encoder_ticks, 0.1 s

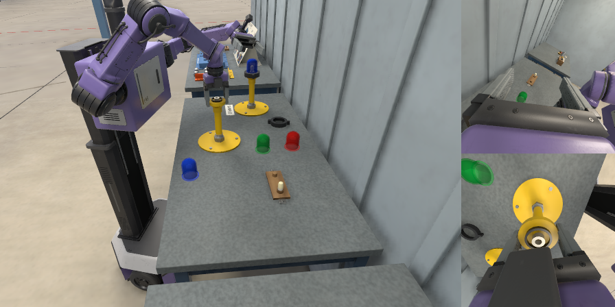R joints 143 -14 58 94 -10 -67 150, 352 127 959, 0 0 -100, -86 -51 0, 72. L joints 99 97 94 120 -13 -50 148, 479 262 1147, 50 -84 -20, -81 -54 22, 94. Torso joints 701. Base. Camera 644 -918 1418, -18 81 -56, 98 20 -3
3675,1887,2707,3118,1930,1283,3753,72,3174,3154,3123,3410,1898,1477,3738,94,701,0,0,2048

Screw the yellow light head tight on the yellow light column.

3676,1887,2705,3117,1933,1282,3756,89,3174,3154,3122,3410,1898,1477,3737,94,701,0,0,2048
